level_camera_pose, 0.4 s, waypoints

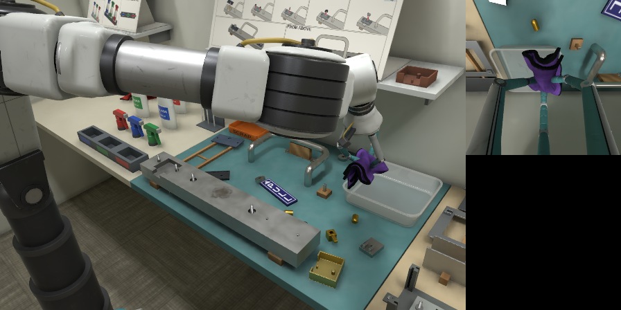R 311 536 803, 28 91 30, -32 -21 93, 18, tips 0 -15 198, 17 15 199, -8 6 197. Base. Camera 672, -4 52 85, 100 8 0
R578634451528591530468479593018t500500500i500500500m500500500 B500500500

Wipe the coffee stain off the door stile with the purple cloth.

R549626452519596520470486594040t500533486i459472478m536478478 B500501500
